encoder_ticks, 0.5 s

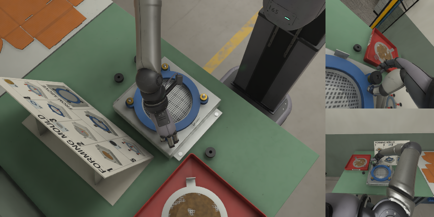R joints 110 28 42 86 -33 -24 -48, 550 -39 91, 0 -1 -100, 44 90 -1, 46, tips 12 10 104, 20 68 106, 5 68 105, -8 34 55. Torso joints 806. Base. Camera 768 176 991, -27 -29 -92, -68 74 -3
3298,2371,2525,3023,1670,1771,1505,46,12,10,104,20,68,106,5,68,105,-8,34,55,806,0,0,2048

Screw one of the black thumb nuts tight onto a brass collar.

3347,2347,2457,3071,1671,1862,1613,46,12,10,104,20,69,106,5,68,105,-8,34,55,806,0,0,2048
